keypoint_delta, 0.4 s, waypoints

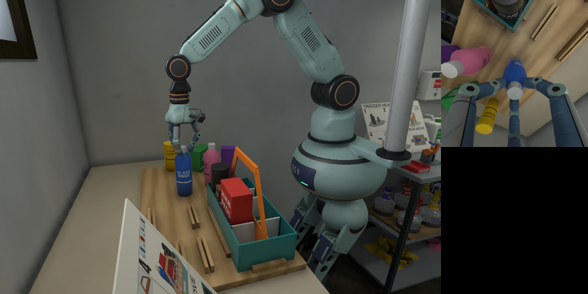R -125 271 754, 0 100 0, -94 0 -35, 35, tips 0 -25 146, 22 13 147, -22 12 146. Base. Camera 455, 0 33 94, 100 0 0

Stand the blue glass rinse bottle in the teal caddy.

R500499500486501495513501505t500504499i494497498m506497498 B500500500
